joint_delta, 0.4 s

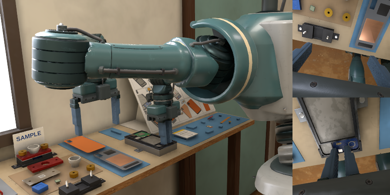R joints 87 4 -102 100 -90 77 -83, 323 71 40, -8 2 -100, 0 -100 -2, 13. L joints 126 79 -122 129 -83 89 -132, 335 322 154, 0 0 -100, 0 -100 0, 110. Torso joints 355. Base. Camera -340 779 415, 71 -67 -23, -69 -72 -4

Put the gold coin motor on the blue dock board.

R530641497637494508496503 B500500500
